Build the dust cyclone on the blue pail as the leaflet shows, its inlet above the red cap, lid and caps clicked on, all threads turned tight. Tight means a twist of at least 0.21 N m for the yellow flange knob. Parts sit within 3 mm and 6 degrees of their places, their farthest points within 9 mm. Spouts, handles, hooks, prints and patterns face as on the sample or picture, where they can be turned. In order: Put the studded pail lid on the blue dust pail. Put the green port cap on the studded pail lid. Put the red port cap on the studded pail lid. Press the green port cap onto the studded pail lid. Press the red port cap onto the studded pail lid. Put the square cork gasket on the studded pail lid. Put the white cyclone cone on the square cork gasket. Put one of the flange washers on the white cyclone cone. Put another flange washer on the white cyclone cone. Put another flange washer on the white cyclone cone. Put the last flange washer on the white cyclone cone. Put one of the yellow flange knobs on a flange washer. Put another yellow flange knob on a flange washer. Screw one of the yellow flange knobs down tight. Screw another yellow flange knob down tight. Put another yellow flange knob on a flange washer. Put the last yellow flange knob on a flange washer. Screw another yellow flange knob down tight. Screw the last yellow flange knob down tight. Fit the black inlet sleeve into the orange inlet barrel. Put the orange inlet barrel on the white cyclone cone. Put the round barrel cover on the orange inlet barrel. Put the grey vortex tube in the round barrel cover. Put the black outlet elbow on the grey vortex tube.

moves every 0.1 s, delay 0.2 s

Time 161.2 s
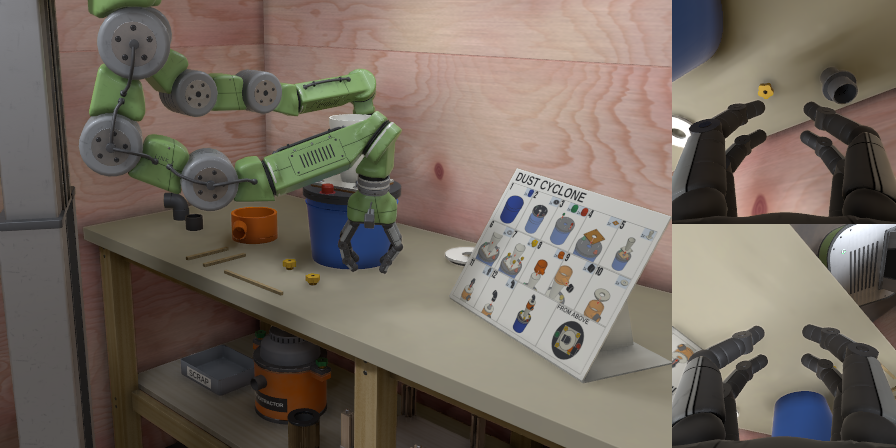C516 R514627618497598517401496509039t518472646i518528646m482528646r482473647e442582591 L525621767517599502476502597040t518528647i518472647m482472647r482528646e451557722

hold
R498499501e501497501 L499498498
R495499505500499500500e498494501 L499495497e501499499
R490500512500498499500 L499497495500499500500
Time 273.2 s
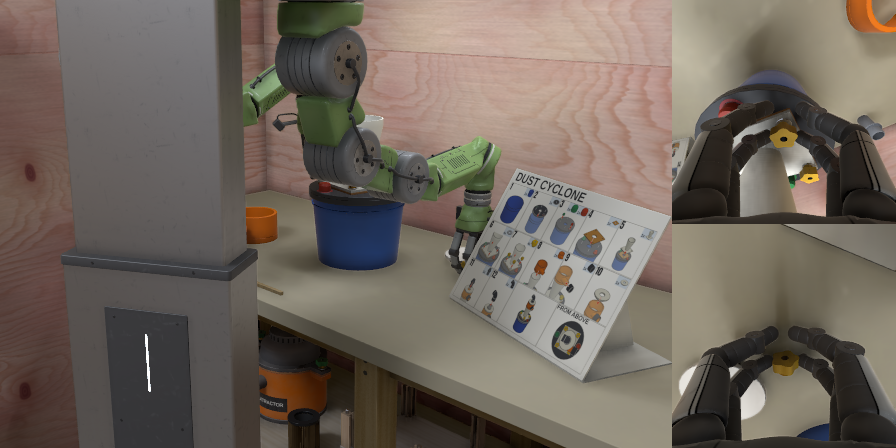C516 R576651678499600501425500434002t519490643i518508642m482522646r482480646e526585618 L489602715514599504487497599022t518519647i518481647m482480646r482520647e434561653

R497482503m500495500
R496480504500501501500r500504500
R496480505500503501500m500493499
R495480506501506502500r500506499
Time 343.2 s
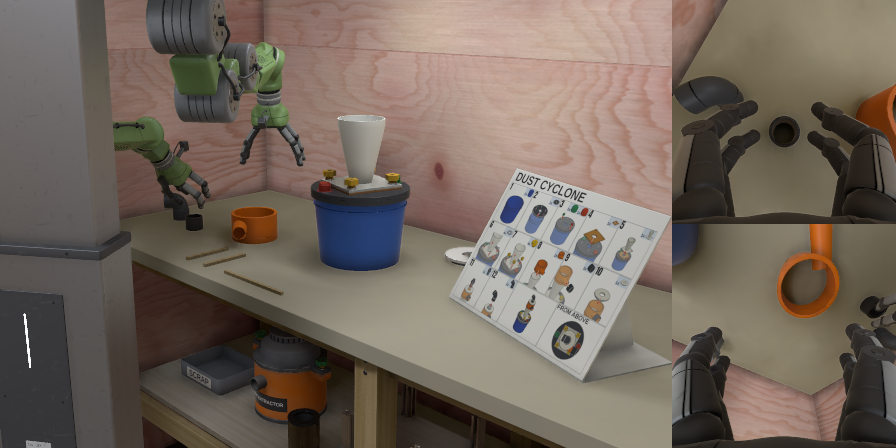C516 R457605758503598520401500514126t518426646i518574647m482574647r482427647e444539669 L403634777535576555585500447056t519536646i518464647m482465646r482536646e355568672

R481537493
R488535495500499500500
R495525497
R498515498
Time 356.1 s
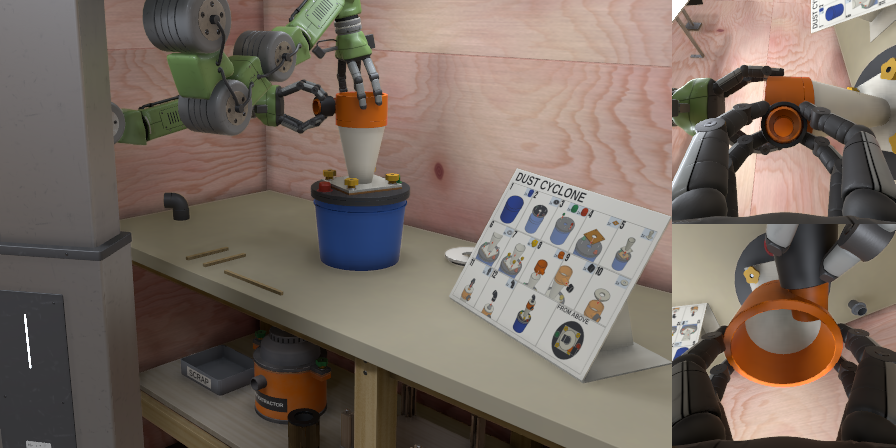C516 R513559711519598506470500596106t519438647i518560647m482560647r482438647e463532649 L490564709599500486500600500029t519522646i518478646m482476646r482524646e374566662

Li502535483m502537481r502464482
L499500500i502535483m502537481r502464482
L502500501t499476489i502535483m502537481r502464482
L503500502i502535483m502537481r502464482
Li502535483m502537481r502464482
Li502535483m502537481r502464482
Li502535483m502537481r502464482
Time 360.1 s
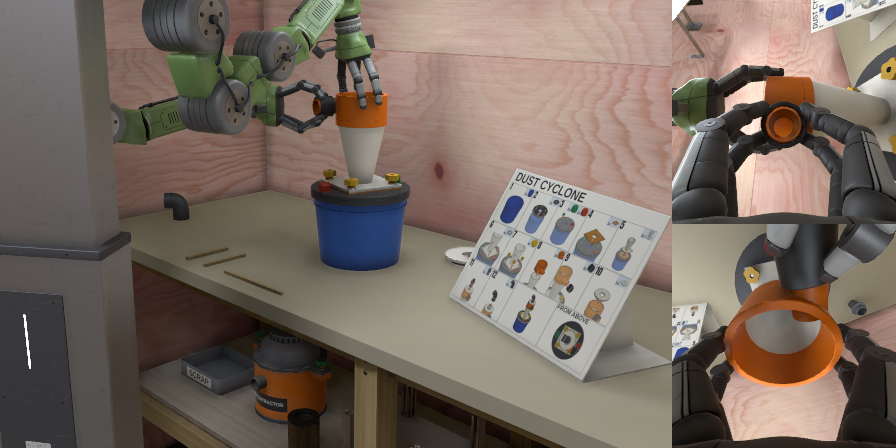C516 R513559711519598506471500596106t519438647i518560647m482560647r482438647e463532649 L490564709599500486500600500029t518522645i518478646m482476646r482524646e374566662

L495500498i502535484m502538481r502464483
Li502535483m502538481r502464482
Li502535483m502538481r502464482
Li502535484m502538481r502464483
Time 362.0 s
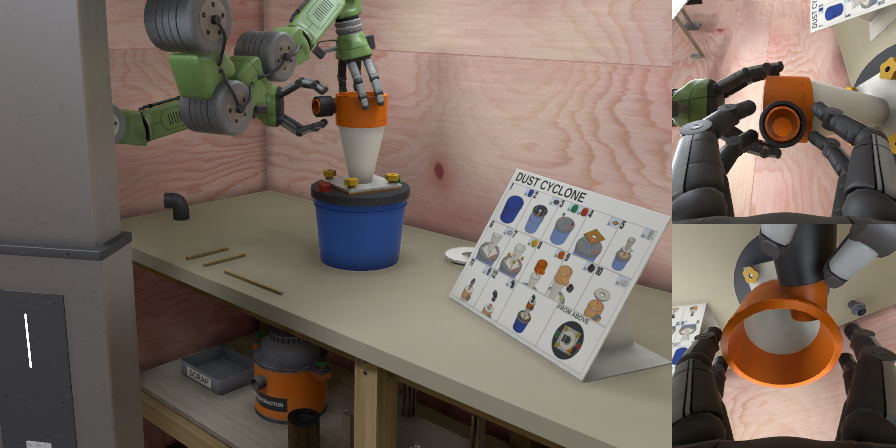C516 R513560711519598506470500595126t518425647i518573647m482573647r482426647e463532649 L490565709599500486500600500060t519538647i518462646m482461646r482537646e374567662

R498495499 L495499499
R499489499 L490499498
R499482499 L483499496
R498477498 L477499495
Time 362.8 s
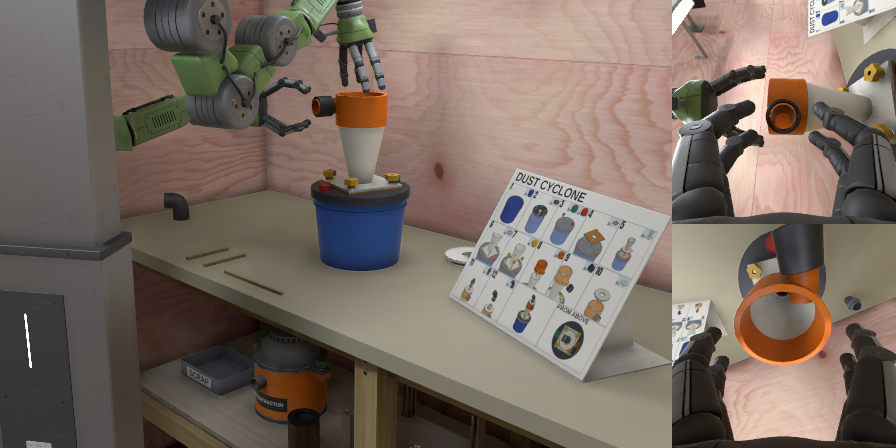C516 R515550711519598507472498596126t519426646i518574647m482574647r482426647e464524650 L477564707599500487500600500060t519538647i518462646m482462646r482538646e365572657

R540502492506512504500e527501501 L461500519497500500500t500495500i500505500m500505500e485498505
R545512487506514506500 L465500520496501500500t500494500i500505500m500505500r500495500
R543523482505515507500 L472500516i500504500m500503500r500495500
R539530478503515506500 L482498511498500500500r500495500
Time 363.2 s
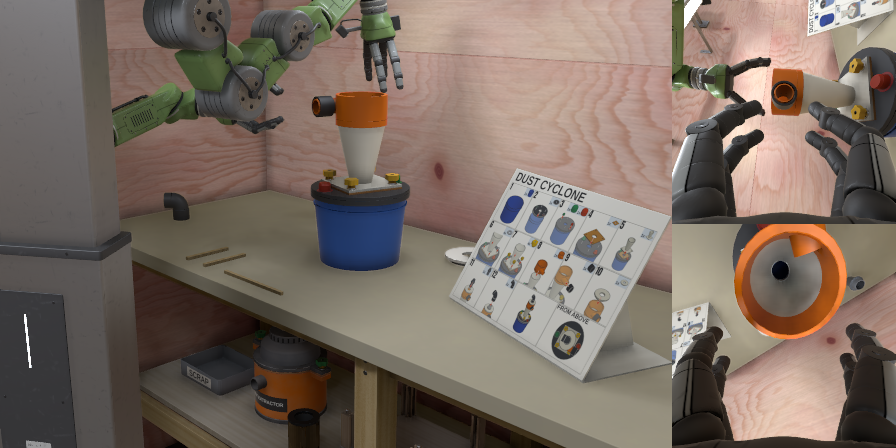C516 R531551708514598511489490599126t519427647i518574647m482574647r482427647e475523649 L461565714599500487499600495047t519532647i518469647m482469647r482533646e358572657

R532536476502514506500 L490500505t500495499i500507499m500508499r500493499
R527538474501513505500 L495499501t500499500i500501500m500501500r500498500
R524540474499511505500
R522542474498511504500
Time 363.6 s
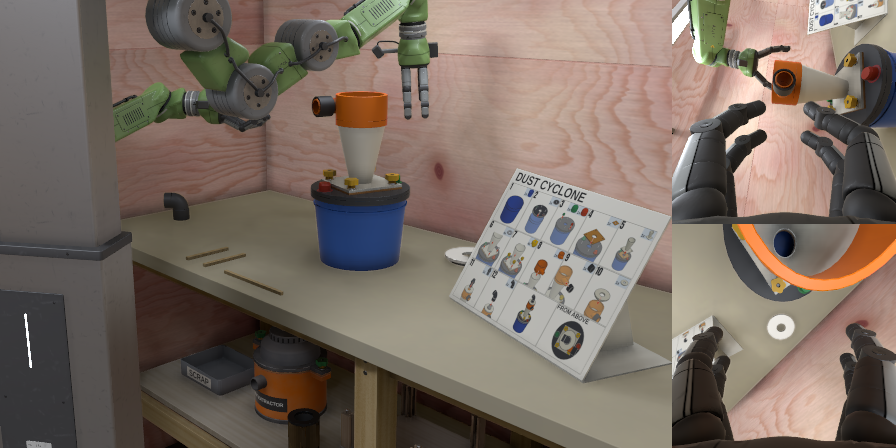C516 R545564700507599512509487599126t519427647i518574647m482574647r482427647e483527646 L456565718599500487499600493037t519527647i518474646m482474646r482527646e356572659

R519543474498511503500e513523492 Lt500501500e501499503
R517544474497510503500e512524492 Li500499500r500501500e501498502
R516543473497510502500 L498499499
R515542473497510501500
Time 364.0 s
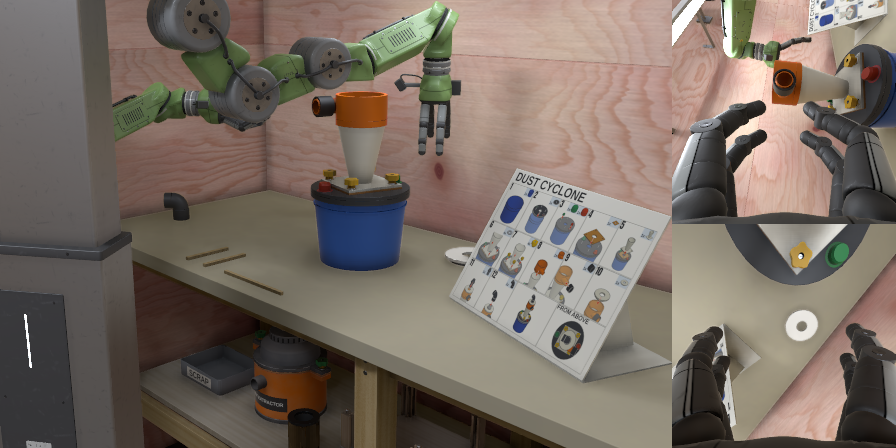C516 R555586687501600508528492596126t519427647i518574647m482574647r482427647e491537641 L456565718599500487499600493039t519528647i518473646m482472646r482527646e356572659

R514541474496510501500
R512537476496509500500
R509528481497507499500
R506518487498504499500
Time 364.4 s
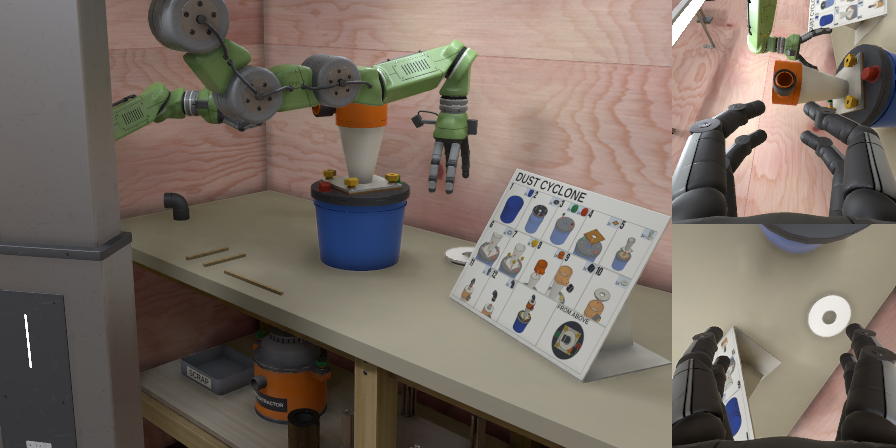C516 R562604676499600502542498591126t519427647i518574647m482574647r482427647e494544637 L456564718599500487499600493040t519528647i518472647m482472646r482528646e356571659

R503507493499502499500
R499502497
hold
hold
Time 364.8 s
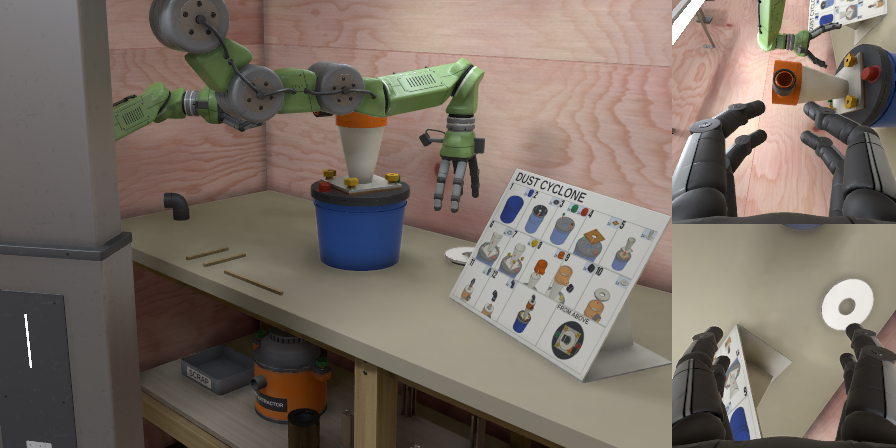C516 R564609673500600500545500589126t519427647i518574647m482574647r482427647e495546636 L456564718599500487499600493040t519528647i518472647m482472646r482528646e356571659

hold
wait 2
R498498499 L497499498
L496498497
hold
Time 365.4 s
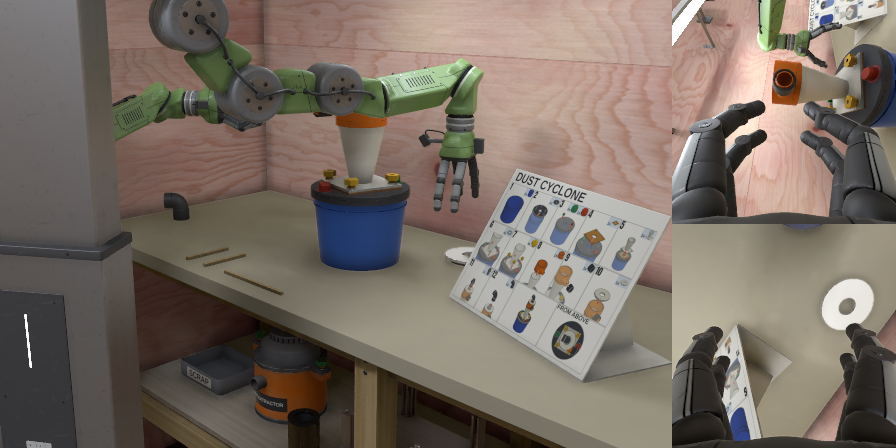C516 R564609673500600500545500589126t519427647i518574647m482574647r482427647e495546636 L456564718599500487499600493040t519528647i518472647m482472646r482528646e356572658

hold
hold
B500499501
B502492507
R499498499 B505481517
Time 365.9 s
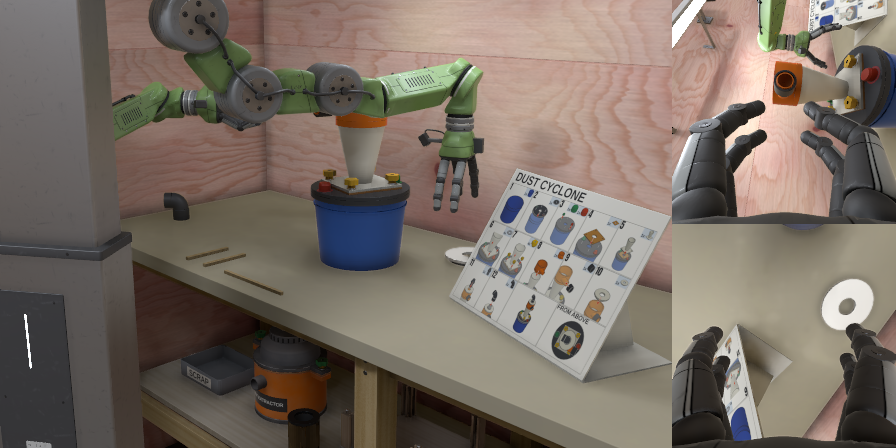C516 R564609673500600500545500589126t519427647i518574647m482574647r482427647e495546636 L455564717599500487499600493040t519528647i518472647m482472646r482528646e356572658

B508468526
B511460533
B512456536
B512456536
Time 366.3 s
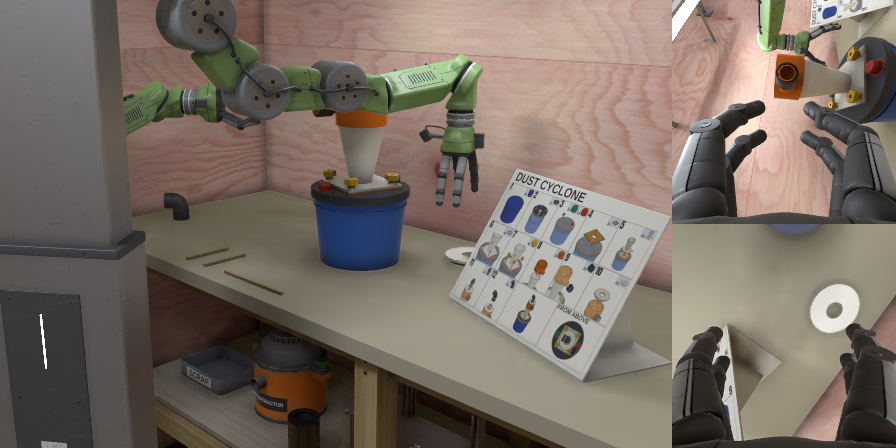C516 R567608681501600501541499591126t519427647i518574647m482574647r482427647e501546642 L456564721600500491500600493040t519528647i518472647m482472646r482528646e361572657

B510461532
B508471525
B505483515
hold
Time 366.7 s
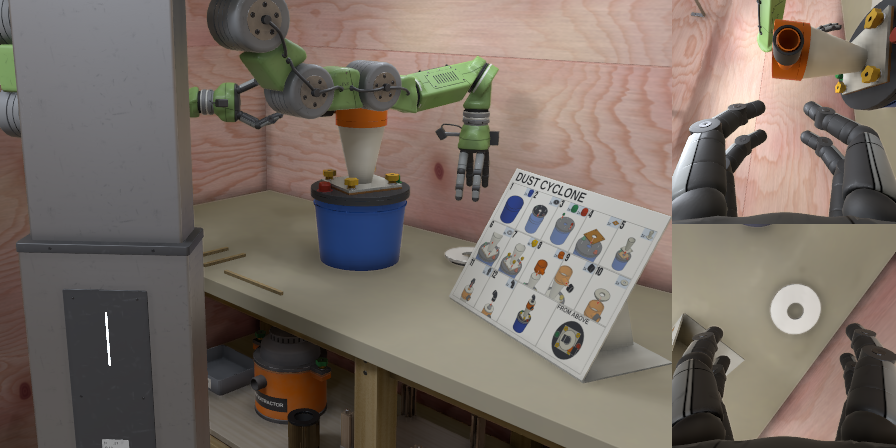C516 R578610702500600500531500595126t519427647i518574647m482574647r482427647e515546656 L465565730600501502499600493040t519528647i518472647m482472646r482528646e373572656

hold
hold
hold
hold
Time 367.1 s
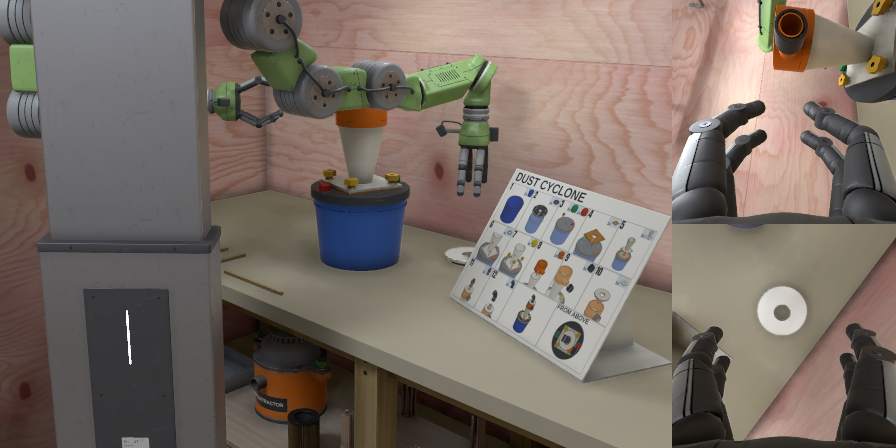C516 R578609708500600500529500596126t519427647i518574647m482574647r482427647e517547659 L463564732600500505500600493040t519528647i518472647m482472646r482528646e376572656

hold
L501500500
hold
hold
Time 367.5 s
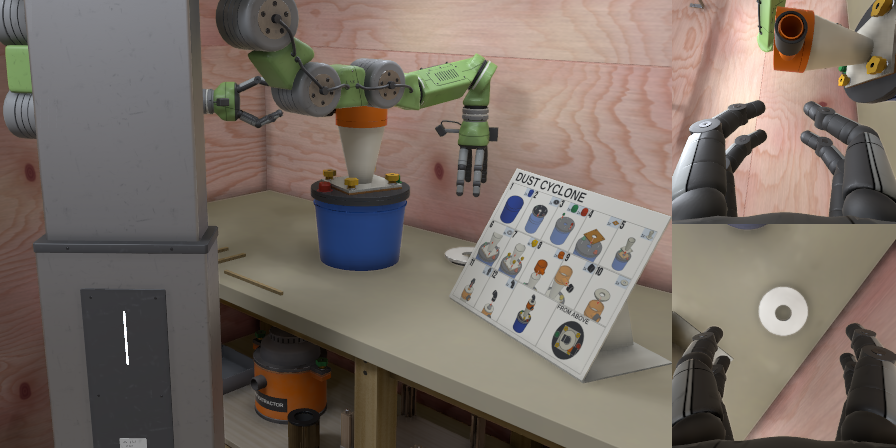C516 R579609708500600500529500596126t519427647i518574647m482574647r482427647e517546660 L464564732600500505500600493040t519528647i518472647m482472646r482528646e376572657

hold
R499500498 L499500499
R500505499e502504501 L500505499e501505502
R500511499e501512501 L500512499e501512501
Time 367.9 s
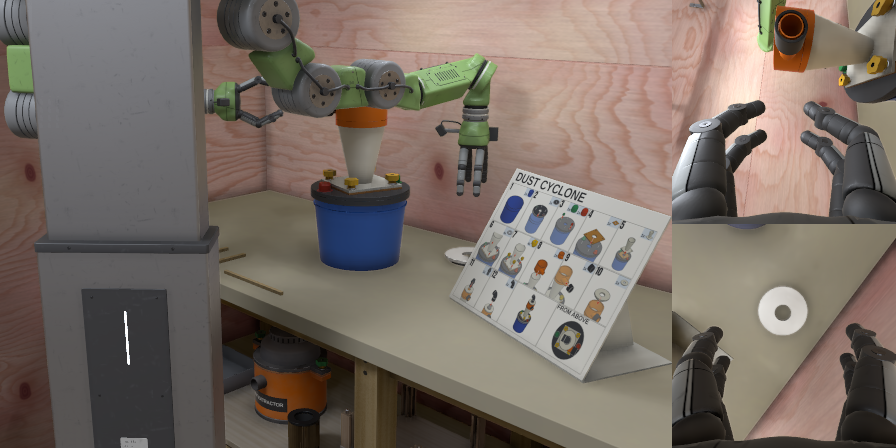C516 R578609708500600500529499596126t519427647i518574647m482574647r482427647e517546659 L464564732600500505500600493040t519528647i518472647m482472646r482528646e376572657

R499518499e500518501 L499518499e501518501
R498523499e500521501 L499523499e501521501
R498524499e501522501 L498524499e501522501
R498522499e501522501 L498523499e501522501
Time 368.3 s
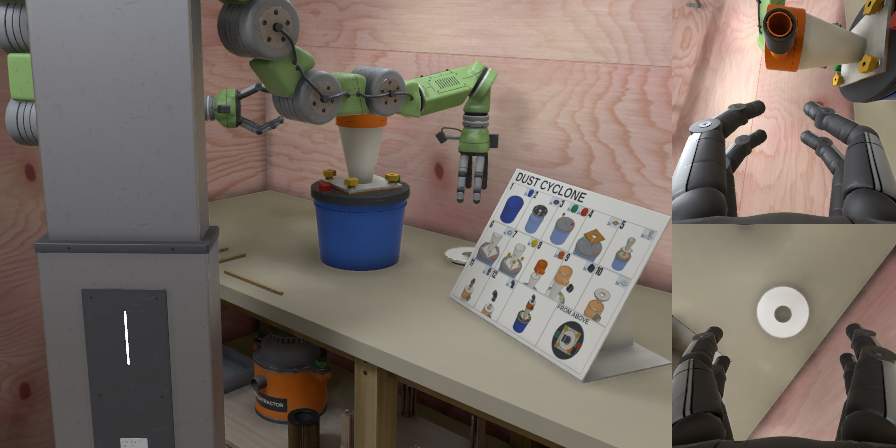C516 R579616707500600500529500596126t519427647i518574647m482574647r482427647e517554660 L464571732600500505500600493040t519528647i518472647m482472646r482528646e376579657

R499520499e501521501 L499521499e501521501
R499520499e501521501 L499520498e501521501
R499520499e501521501 L499520498e501521501
R499520499e501521501 L499520499e501521502
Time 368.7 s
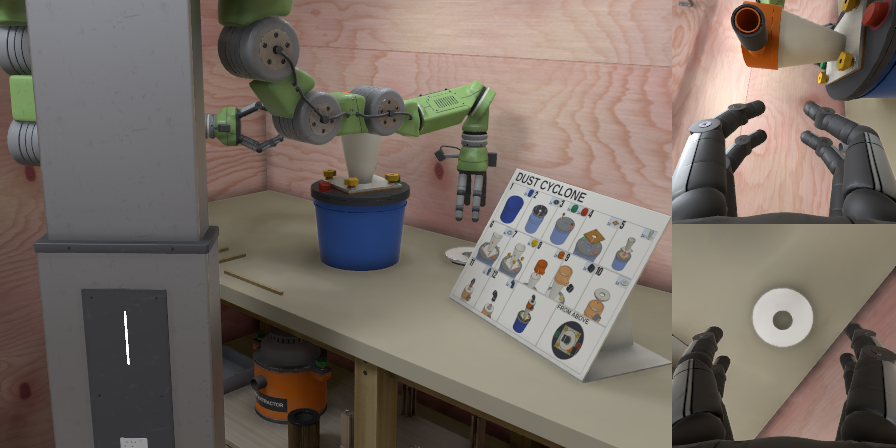C516 R579625708500600500529500596126t519427647i518574647m482574647r482427647e517561660 L464580733600500505500600493040t519528647i518472647m482472646r482528646e376586656

R498520499e501521501 L499520499e501521502
R498519499e500521501 L499520499e501521502
R499518498e501520501 L499519499e501521502
R499513498e501518501 L499514499e501519502
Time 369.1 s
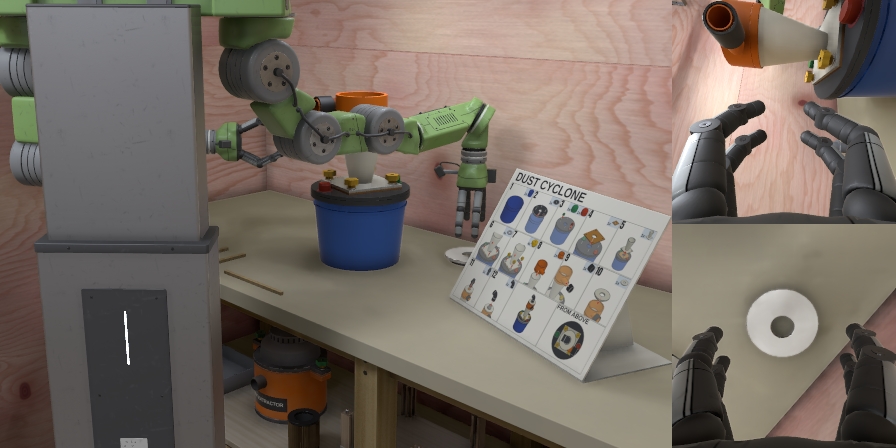C516 R579635708500600500529500596126t519427647i518574647m482574647r482427647e517573660 L464591732600500504500600493040t519528647i518472647m482472646r482528646e376598656

R499506499 L499506499e501511502
hold
hold
hold
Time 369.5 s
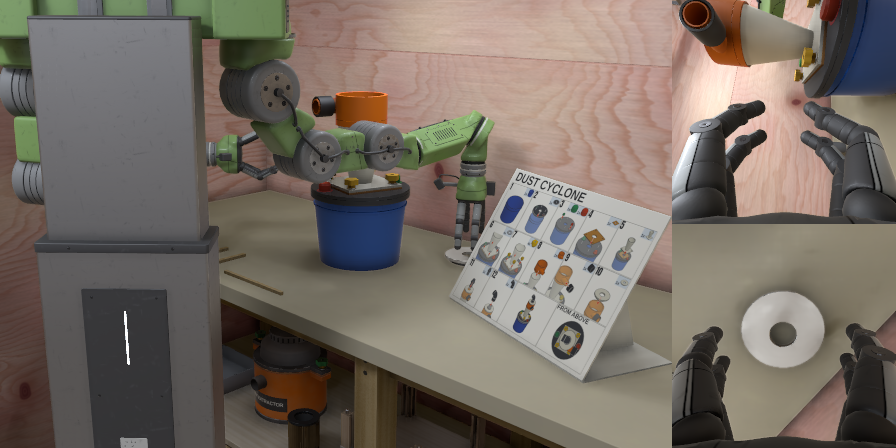C516 R579640708500600500529500596126t519427647i518574647m482574647r482427647e517578660 L464596733600500505500600493040t519528647i518472647m482472646r482528646e376603657

hold
L499500499
R499500498
R499500496
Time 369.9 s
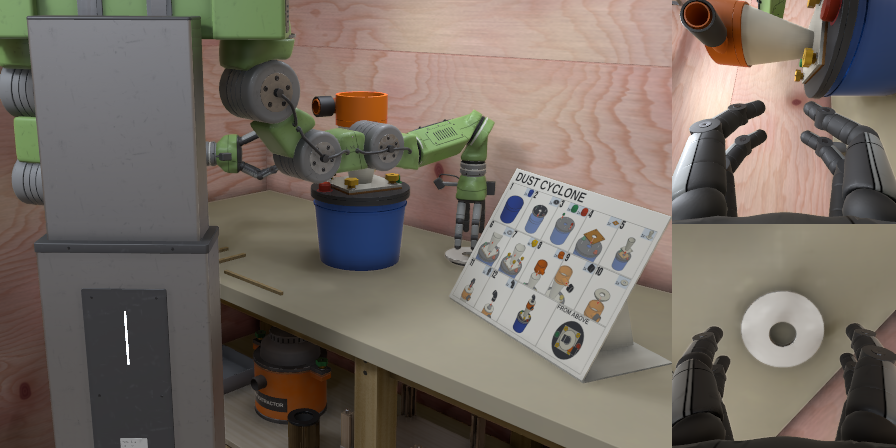C516 R579640708500600500529500596126t519427647i518574647m482574647r482427647e517578660 L464596732600500505500600493040t519528647i518472647m482472646r482528646e376603657

hold
hold
hold
R500504499
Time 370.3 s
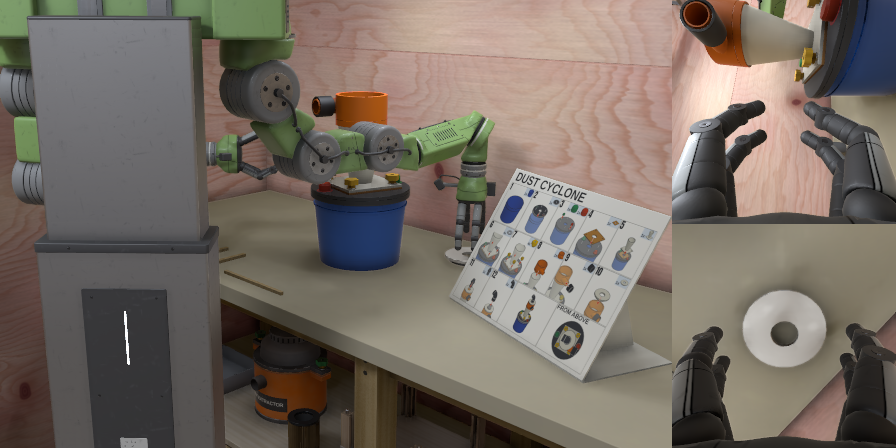C516 R579641707500600500529500596126t519427647i518574647m482574647r482427647e517578659 L464596732600500505500600493040t519528647i518472647m482472646r482528646e376603657

R500510499
R500516500
R500520499t500502500i500497500m500497500r500502500
R499517499t500503501i500494502m500494502r500506502
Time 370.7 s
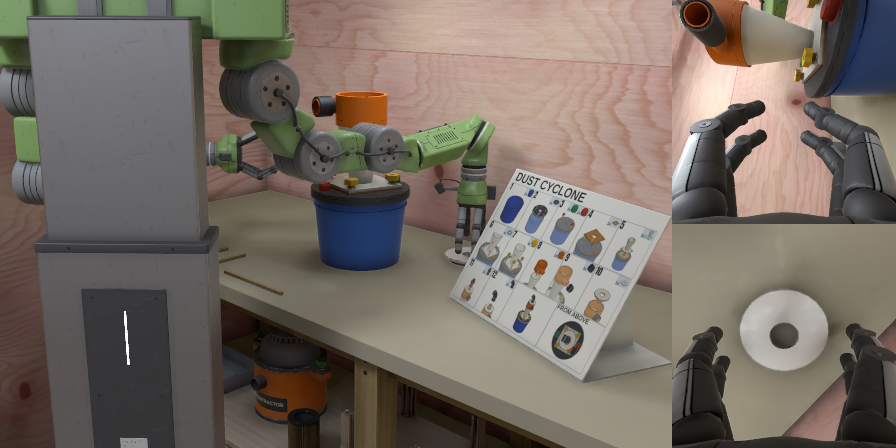C516 R579644707500600500529500596126t519427647i518574647m482574647r482427647e518579659 L464596732600500505500600493040t519528647i518472647m482472646r482528646e376603657

R499511499t500501500i500499500m500499500r500502500
R499505500t500503499i500496499m500496499r500504499
Rm500498499r500502499
Rt500503499i500497499m500497499r500503499
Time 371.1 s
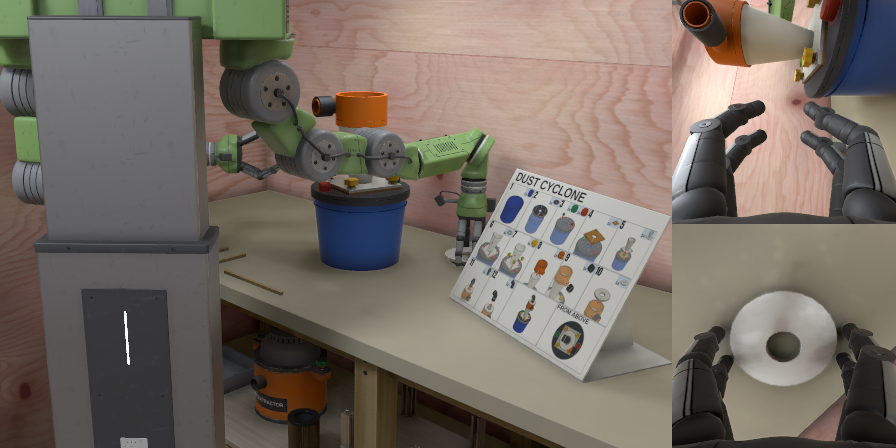C516 R579651707500600500529500596124t519429647i518570647m482570647r482431647e518582660 L464596732600500505500600493040t519528647i518472647m482472646r482528646e376603657

Rt500504500i500496500m500496500r500505500
Rt500504500i500495500m500495500
Rt500504500i500495500m500495500r500505500
Rt500503500i500495500m500496500r500505500
Rt500503500i500501500m500496500r500501500
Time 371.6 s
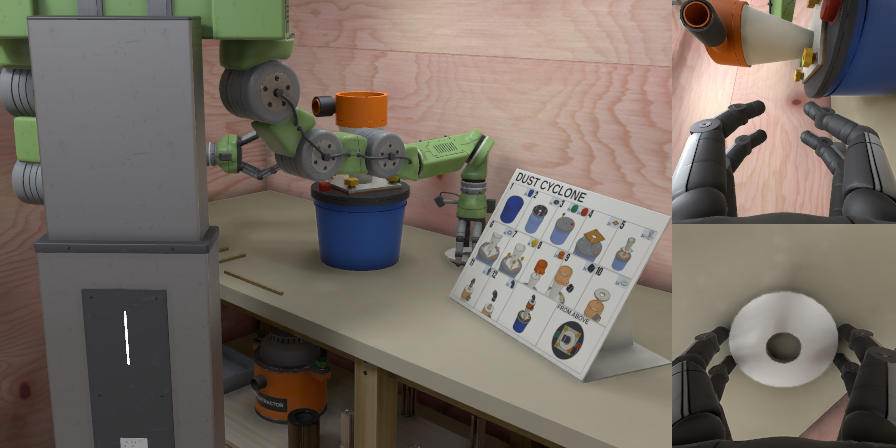C516 R579651707500600500529500596112t519435647i518564647m482564647r482437647e518582660 L464596732600500505500600493040t519528647i518472647m482472646r482528646e376603657

Rt500503500i500501500m500501500r500500501
Rt500505501i500488502m500490502r500512502
R499498498t500516503i500470502m500471502r500531502
Rt500528502i500454498m500454498r500545498
Rt500531500i500452496m500452496r500549496
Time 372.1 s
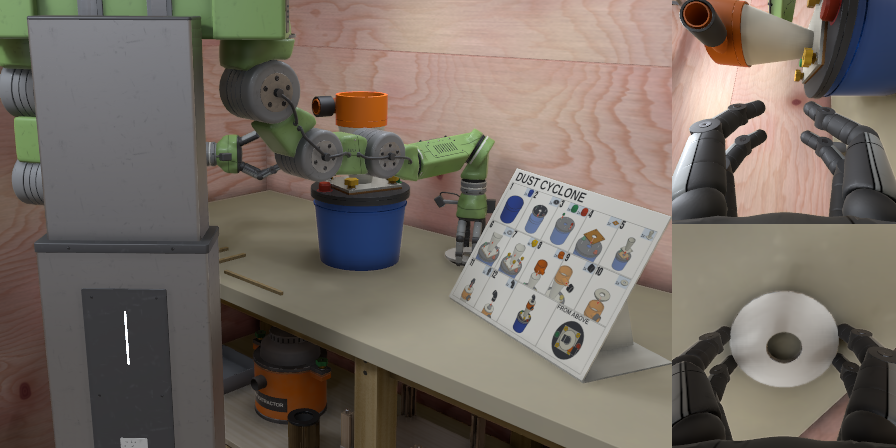C516 R579651707500600500529500596108t519438647i518562647m482562647r482438647e518582660 L464596732600500505500600493040t519528647i518472647m482472646r482528646e376603657

Rm500454496
Ri500454496
hold
R499496499 L495500499500500501500
R499490499 L487501499499500503500
R499480499 L474501500497499507500
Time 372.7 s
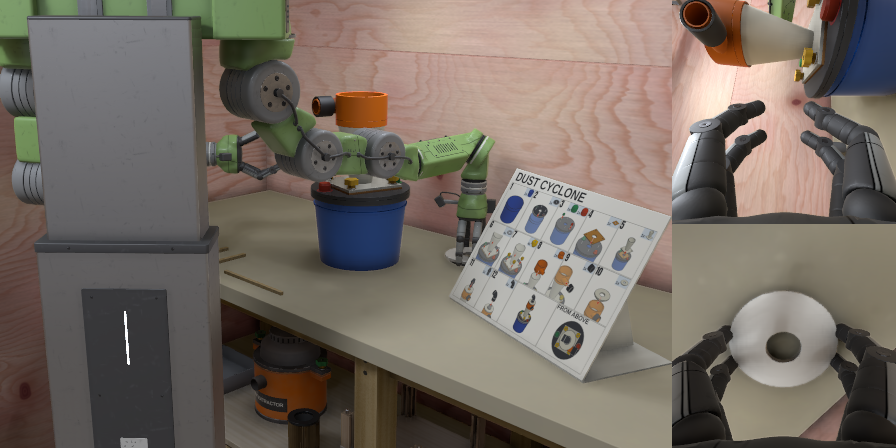C516 R579651707500600500529500596105t519440647i518560647m482560647r482439647e518582659 L463596732600501505499600493040t519528647i518472647m482472646r482528646e376603657

R498468500 L460503501496499512500
R497455501500499500500 L449504501495499515500
R496445503500498500500 L443505501494498517500
R495439506501496500500 L440506502494497518500
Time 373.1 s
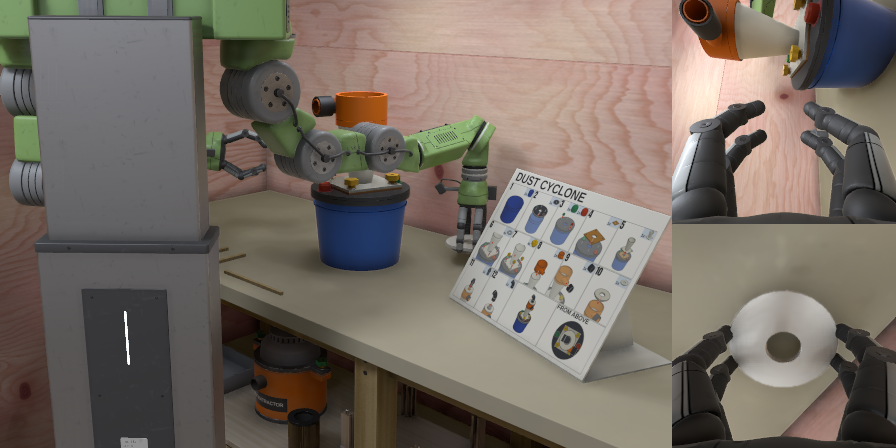C516 R579638707500600501528499596105t519440647i518560647m482560647r482439647e518576659 L448598733598517506484598487040t519528647i518472647m482472646r482528646e371602655

R493436510501495500500e502471508 L440506502494497518500e492492503
R491435514502493500500e502486507 L440506502494497518500e486483505
R489436517502491500500 L439506503494496519500
R486439521502489499500 L439506502495496519500
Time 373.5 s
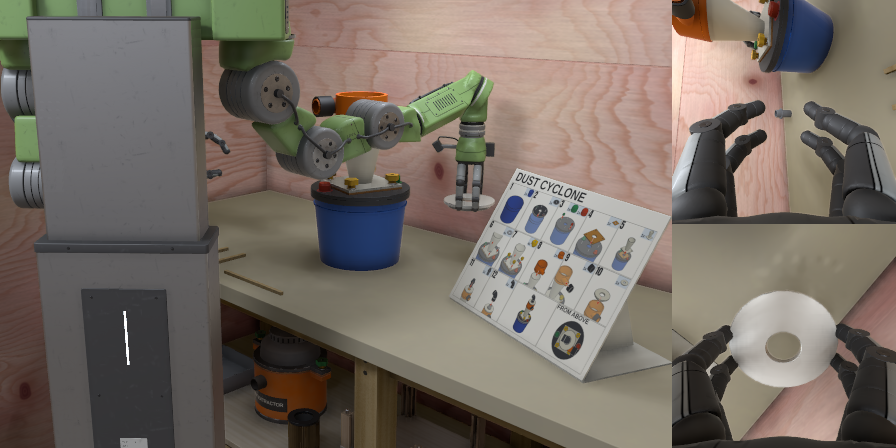C516 R577615711501600502523498597105t519440647i518560647m482560647r482439647e517567661 L425601734592539508463590478040t519528647i518472647m482472646r482528646e366599655

R482441524503488499500 L440507502495495519500
R478444527504486499500 L440507502495495518500
R473448530504483498500 L440506502495495518500
R467454533504481497500 L440506502496494519500
